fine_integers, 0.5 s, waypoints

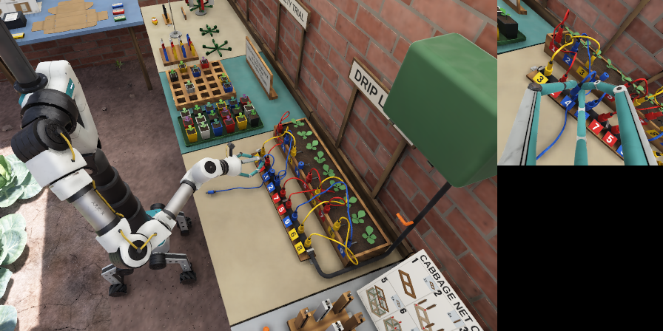R 665 -54 144, 80 38 -46, 43 -90 1, 8, tips 0 -14 199, 5 6 197, -5 7 197. Base. Camera 476 -850 1156, 10 61 -79, 98 -18 -1
66462,-5415,14382,-24484,-5681,-14897,773,0,-1388,19885,514,601,19729,-524,734,19687,0,0,0

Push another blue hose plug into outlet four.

70429,-4915,11629,-21915,-6665,-17646,0,0,113,19386,-589,-399,19232,474,-268,19188,12,-2,-1
